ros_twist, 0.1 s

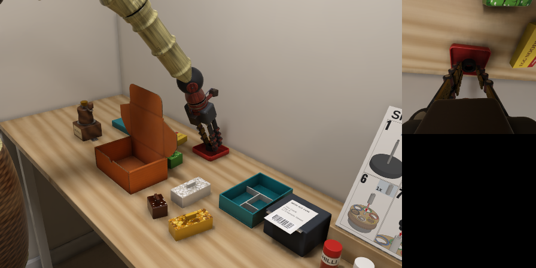R 763 -330 46, 42 -8 -91, 17 99 0, 36. Base. Camera -283 -847 625, 80 43 -43, 48 -88 2

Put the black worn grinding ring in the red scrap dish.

twist: {linear: {x: -0.003, y: 0.001, z: -0.035}, angular: {x: 0.00, y: 0.00, z: 0.00}}
gripper: {position: 0.001}
cmd_vel: {linear: {x: 0.000, y: 0.000}, angular: {z: 0.00}}
